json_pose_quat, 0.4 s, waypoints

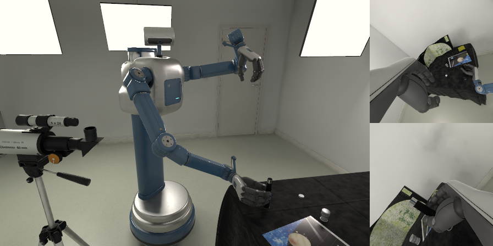R 920 -150 106, 98 19 1, 19 -98 -1, 24, tips 22 41 176, 30 86 178, 5 87 178, -18 88 173, -39 84 155. L 660 147 638, 0 0 -100, -98 19 0, 50, tips 21 -31 176, 30 -102 178, 6 -102 178, -17 -102 173, -39 -106 155. Camera 1096 -1064 765, -58 75 -32, 80 60 -1
{"right": {"position": [0.920, -0.150, 0.106], "rotation": [0.069, -0.702, -0.064, -0.706], "gripper": 0.024, "thumb": [0.022, 0.041, 0.176], "index": [0.030, 0.086, 0.178], "middle": [0.005, 0.087, 0.178], "ring": [-0.018, 0.088, 0.173], "little": [-0.039, 0.084, 0.155]}, "left": {"position": [0.660, 0.147, 0.638], "rotation": [0.000, 0.637, -0.771, -0.001], "gripper": 0.050, "thumb": [0.021, -0.031, 0.176], "index": [0.030, -0.102, 0.178], "middle": [0.006, -0.102, 0.178], "ring": [-0.017, -0.102, 0.173], "little": [-0.039, -0.106, 0.155]}}

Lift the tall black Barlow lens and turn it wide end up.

{"right": {"position": [0.911, -0.150, 0.175], "rotation": [-0.002, -0.702, -0.122, -0.702], "gripper": 0.009, "thumb": [0.022, 0.055, 0.173], "index": [0.030, 0.079, 0.176], "middle": [0.006, 0.082, 0.176], "ring": [-0.018, 0.085, 0.172]}, "left": {"position": [0.678, 0.103, 0.621], "rotation": [-0.001, 0.641, -0.768, -0.003], "thumb": [0.022, -0.032, 0.176], "middle": [0.006, -0.102, 0.177], "ring": [-0.018, -0.103, 0.173], "little": [-0.039, -0.105, 0.155]}}
